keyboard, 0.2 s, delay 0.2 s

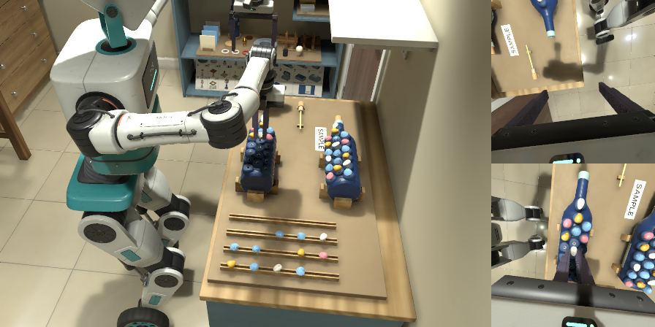R 43 810 970, 0 100 0, 99 0 -11, 15. L 26 734 1360, 0 100 0, -99 0 11, 128. Base. Camera 988, 0 69 72, 100 0 0

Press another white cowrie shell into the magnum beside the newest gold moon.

R> d1 f7 w11 x15
